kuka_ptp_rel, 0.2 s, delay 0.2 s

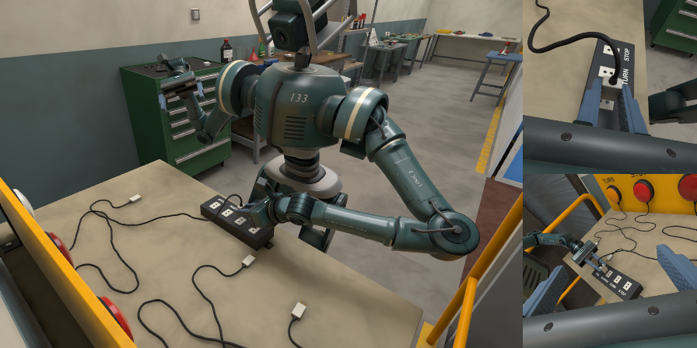R joints -8 37 70 143 -53 94 2, 241 -273 325, 53 80 -30, 75 -60 -28, 110. L joints 47 57 -79 133 -97 30 -31, 281 15 87, 0 -87 -50, -100 0 1, 21. Torso joints 407. Base. Camera 753 439 611, -67 -52 -53, -63 77 4

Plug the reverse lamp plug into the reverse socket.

L: PTP_REL {A1 -0.68, A2 -0.31, A3 -0.38, A4 -1.01, A5 0.29, A6 -0.51, A7 -1.42}
L: GRIP(0.0)
